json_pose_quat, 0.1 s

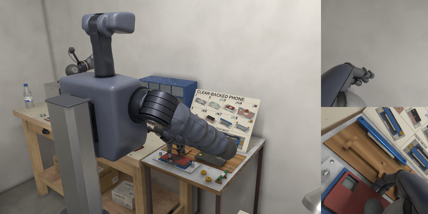R 415 -41 33, 0 -8 -100, 100 -1 0, 67, tips 16 7 124, 24 89 125, 6 89 125, -10 42 56, -22 42 51. L 434 407 526, 71 -68 17, -67 -73 -14, 96, tips 15 12 123, 21 -106 124, 4 -106 125, -13 -107 122, -28 -104 102. Base. Camera -552 -718 701, 74 59 -32, 61 -79 -4
{"right": {"position": [0.415, -0.041, 0.033], "rotation": [0.028, 0.710, 0.704, -0.029], "gripper": 0.067, "thumb": [0.016, 0.007, 0.124], "index": [0.024, 0.089, 0.125], "middle": [0.006, 0.089, 0.125], "ring": [-0.010, 0.042, 0.056], "little": [-0.022, 0.042, 0.051]}, "left": {"position": [0.434, 0.407, 0.526], "rotation": [0.236, 0.578, -0.282, 0.728], "gripper": 0.096, "thumb": [0.015, 0.012, 0.123], "index": [0.021, -0.106, 0.124], "middle": [0.004, -0.106, 0.125], "ring": [-0.013, -0.107, 0.122], "little": [-0.028, -0.104, 0.102]}, "base": [0.000, 0.000, 0.000]}

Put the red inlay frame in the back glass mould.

{"right": {"position": [0.416, -0.042, 0.032], "rotation": [0.027, 0.709, 0.704, -0.033], "gripper": 0.052, "thumb": [0.015, 0.019, 0.124], "index": [0.023, 0.085, 0.126], "middle": [0.006, 0.082, 0.125], "ring": [-0.011, 0.043, 0.056]}}
